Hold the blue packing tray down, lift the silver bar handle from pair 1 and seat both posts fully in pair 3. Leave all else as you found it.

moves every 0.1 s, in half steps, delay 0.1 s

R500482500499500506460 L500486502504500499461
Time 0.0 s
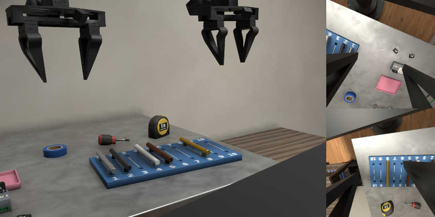C511 R537512418502600500422502437066 L461515380500600498422499438066

R491494506497502507460 L505494515506502499500
R478512516494504511460 L510504537508506499500
R460538531488508516473 L515526568508510501500
R440564552485512521500 L521546594510514500500
R426582565484516525500 L524562610510516500500
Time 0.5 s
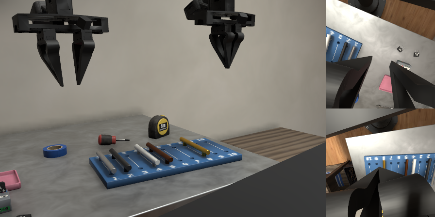C511 R533516420497600497421496438000 L462518386500600499420500440027

R421592572484518527500 L523568618510518500500
R418594568484518529500 L524570622508518501500
R419594564484518529500 L522572624509516503500
R421594560483518529500 L524576622511516502500
R427596559483518529500 L523580618511516502500
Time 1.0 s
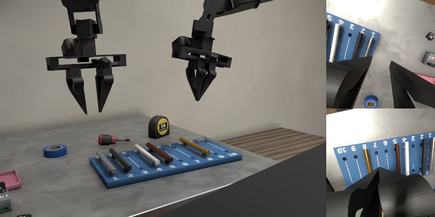C511 R518536433479597488417476449000 L466536408500600502414500448027

R441592550484518527500 L522580596508516501500
R459584537488516524500 L517580564506514501500
R475568520491512520500 L510566537506512501500
R487550506492508515500 L506546521
R492530501496506511500 L504524513
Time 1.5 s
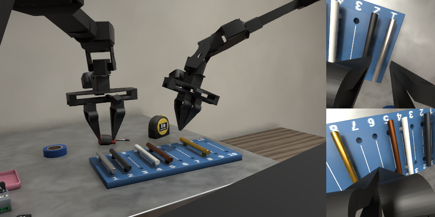C511 R509555440464591482418460460000 L469554421499600504410501456027

L503508508504504499500
hold
hold
R497492505 L503492504
R497498507499500504500 L494500503502500500500
R495506507 L487508504
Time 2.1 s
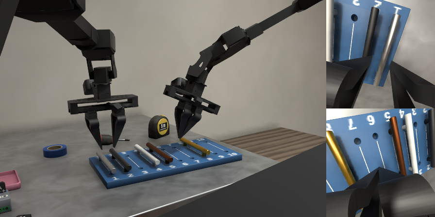C511 R509558440461590481418457462000 L469557422499600504410501457027

R495518509 L485516505
R497526509 L485518505
R497530507 L488520504
R499532506 L495520505
R505532505500500498500 L497518505
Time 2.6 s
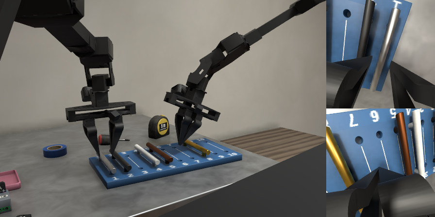C511 R509564440461590480419456462000 L467562422499600504410501457027

R511534504499500496500 L497512505
R511524504499500496500 L497504505
hold
hold
R507514505501500496500 L497490505502500500473
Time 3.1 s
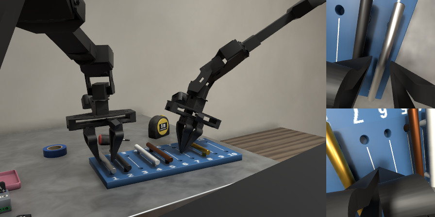C511 R509568440462590480418457462000 L467566422499600504410501457027

hold
hold
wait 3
L501464516508500499500
L502440524512500498500
L502430526514500498500
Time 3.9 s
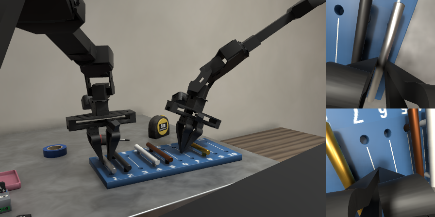C511 R509568440462590480418457462000 L467566422499600503410501457011

L504426526
L504422522
L503418520514500498500
hold
L503430518
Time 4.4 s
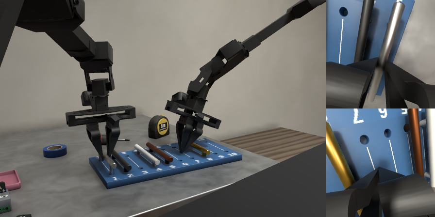C511 R509568440462590480418457462000 L467563422499600503410501457011

hold
hold
L500430514513500496500
L504418512514500490500
L516406522519500483500
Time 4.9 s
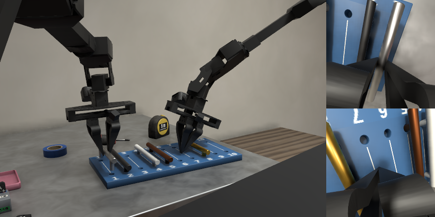C511 R509568440462590480418457462000 L468561422500600503410502457011

L532406533524500476500
L557430539524502472500
L576456544521502470500
L575482536518502475500
L565508528513504480500
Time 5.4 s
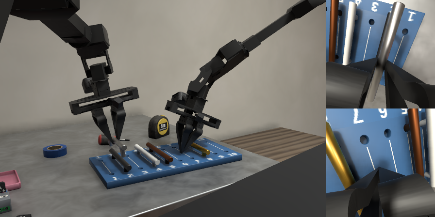C511 R509568440462590480418457462000 L474555425515598510411518457011

L543522517
L522520511
L509512507506500497500
L505502507
L505494507
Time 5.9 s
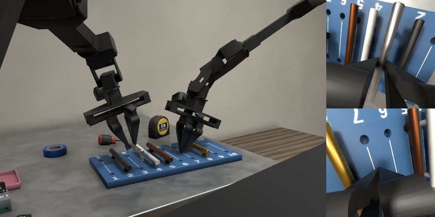C511 R509568440462590480418457462000 L482560428523596513413526459011

hold
L505486505
hold
L503486506
L497490509
L491496510504500501500
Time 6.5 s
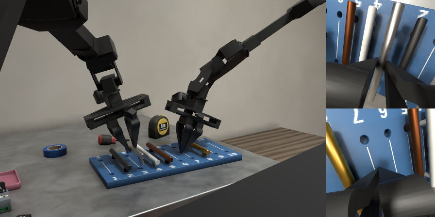C511 R509568440462590480418457462000 L482561428523596514413527459011

L489498510
L489496510
L485494509504496499500
L483494507
L485494507
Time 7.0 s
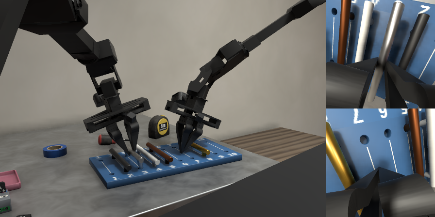C511 R509568440462590480418457462000 L481564428522596514413526459011

hold
hold
hold
L495486509498500512500
L504484512494500523500
L510486514491500532500
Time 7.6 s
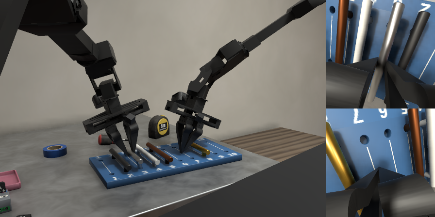C511 R509568440462590480418457462000 L481564428522597513413526458011

L514488514491500534500
L512492512494500527500
L512496510496502523500
hold
L508486509
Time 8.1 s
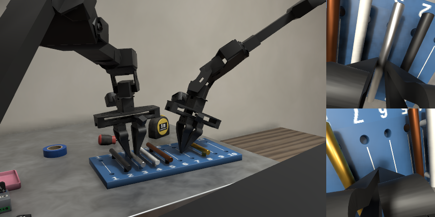C511 R509568440462590480418457462000 L482566429502600505410504457011

hold
hold
L506476509504500499516
L506468511506500499500
L505458515508500497500
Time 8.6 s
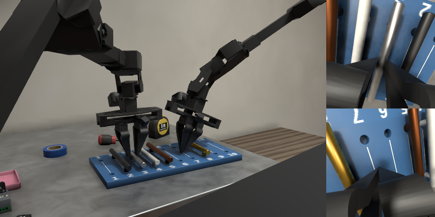C511 R509568440462590480418457462000 L482567429499600503410500457025

R505510505500500498500 L505448517512500496500
R497482505501502504500 L505432517
R490448502499502508500 L503410516
R498416498 L504378512514500498500
R513384494499500508540 L507352505514500498539
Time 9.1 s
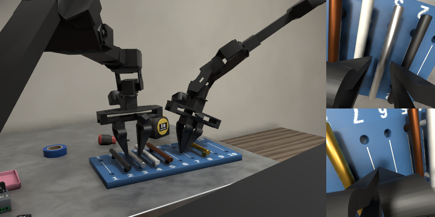C511 R509568440462590480418457462000 L483565429499600503410501457027

R533358489501498506540 L510342488
R552354483503498504540 L512348474510500498500
R560370480504498501527 L515370467
R556396481504498501500 L513398467
R540428483 L511426478
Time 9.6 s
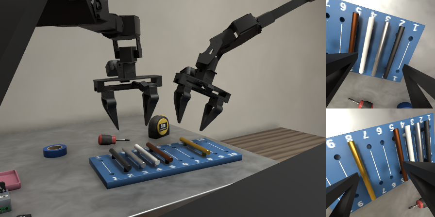C511 R517549438463591480418458462066 L483545425500600504410502457066

R521452491502498502500
hold
hold
R497470494
L504456501
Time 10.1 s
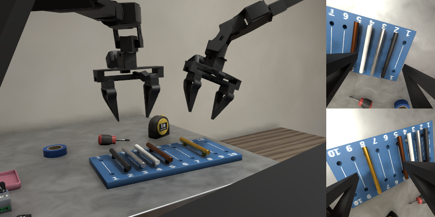C511 R522544437466592481417461461066 L484541422500600504410501457066

hold
hold
hold
hold
hold
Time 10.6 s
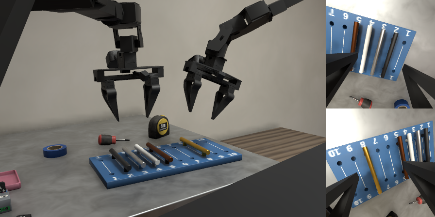C511 R522544437466592481417461461066 L484541422500600504410501457066

hold
hold
hold
hold
hold
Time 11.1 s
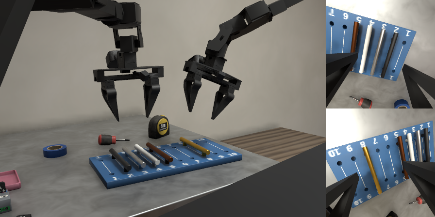C511 R522544437466592481417461461066 L484541422500600504410501457066

done
